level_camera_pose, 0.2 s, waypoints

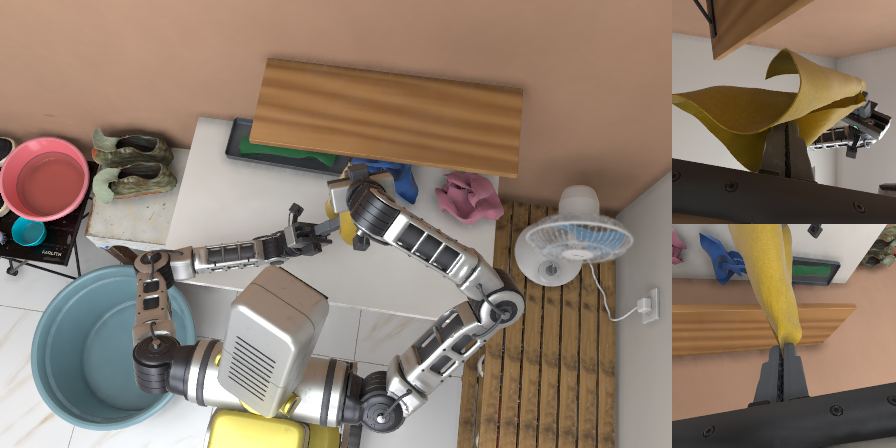R 9 1044 464, -16 75 64, -98 -3 -22, 3. L -17 1265 450, 76 -63 13, -61 -77 -18, 2. Base. Camera 2320, -2 94 33, 100 2 0
R502761366484575564402497478003 L496816363576437513439423482002 B500500500

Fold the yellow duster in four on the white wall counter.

R504767362490580559402481509004 L484818362586449493451422461004
